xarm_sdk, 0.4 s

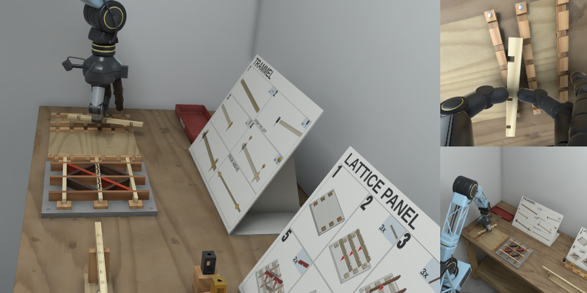R 626 -4 27, 0 1 -100, 53 85 1, 12, tips 0 -20 158, 30 105 171, 0 16 160, -30 107 170. Camera 115 -1386 569, 51 78 -38, 86 -50 11
arm.set_servo_cartesian([626.4, -4.1, 26.5, 179.4, -0.2, 148.1])
arm.set_gripper_position(69)
arm.move_thumb(0.0, -20.0, 157.9)
arm.move_index(30.3, 104.7, 171.4)
arm.move_middle(0.0, 15.6, 160.1)
arm.move_ring(-30.3, 107.4, 169.9)

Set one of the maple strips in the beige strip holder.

arm.set_servo_cartesian([626.3, -4.2, 40.8, 179.4, -0.3, 148.1])
arm.set_gripper_position(0)
arm.move_thumb(0.0, -12.6, 154.2)
arm.move_index(30.3, 97.0, 175.3)
arm.move_middle(0.0, 4.1, 154.6)
arm.move_ring(-30.3, 100.0, 174.3)
